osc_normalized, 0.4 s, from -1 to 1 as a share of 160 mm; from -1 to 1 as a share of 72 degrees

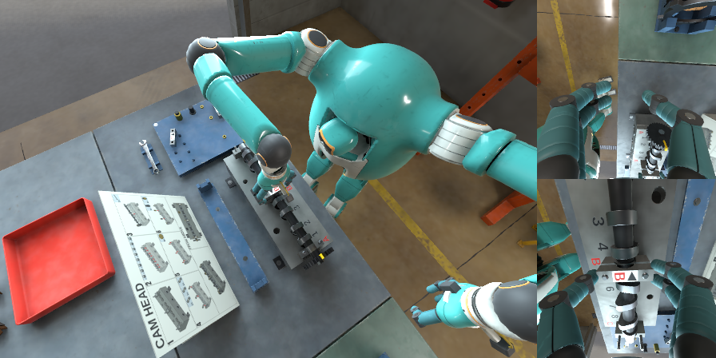R 396 -51 150, -2 -1 -100, 96 -26 -2, 71, tips 0 -46 145, 12 41 147, -12 42 147. L 384 391 227, -1 1 -100, 97 -26 -1, 42, tips 0 31 145, 12 -29 146, -12 -29 147. Base. Camera 597 123 822, -29 -29 -91, -68 73 -1

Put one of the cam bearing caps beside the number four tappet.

[0.000, 0.001, -0.027, 0.000, 0.000, 0.000, -0.11, 0.000, -0.074, 0.006, 0.000, 0.057, 0.008, 0.000, 0.063, 0.008, 0.000, 0.000, 0.000, 0.000, 0.000, 0.000, 0.33, 0.000, 0.000, 0.000, 0.000, 0.000, 0.000, 0.000, 0.000, 0.000, 0.000, 0.000, 0.000]
